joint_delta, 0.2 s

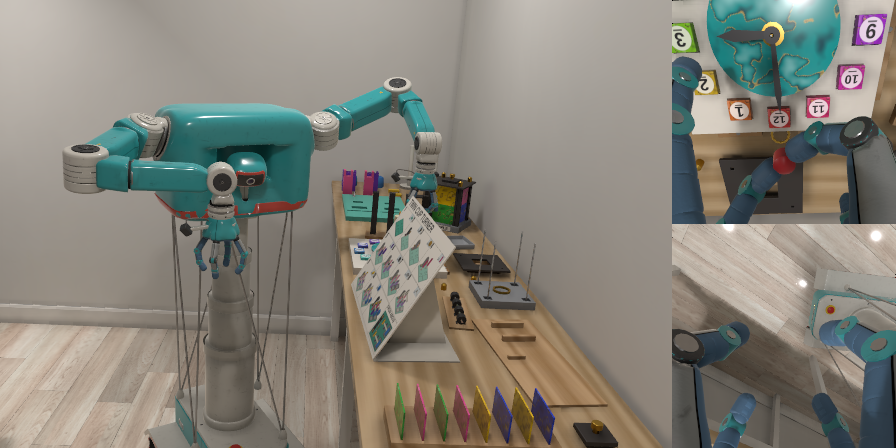R joints 71 55 -69 114 -96 87 111, 411 -196 126, 0 0 -100, -78 62 0, 67, tips 0 -40 123, 41 0 123, 0 40 123, -40 0 123. L joints 64 118 -82 126 -80 66 -146, 275 508 159, 0 0 -100, -97 -23 0, 9, tips 0 11 110, 75 0 122, 0 -11 110, -75 0 122. Torso joints 470. Base. Camera 1714 -712 665, -81 51 -29, 52 85 6

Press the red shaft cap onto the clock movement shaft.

R500500500500500500500501i499500500m500500500r500500500 L465474483580419443534491t500495497i500500500m500507496r500500499
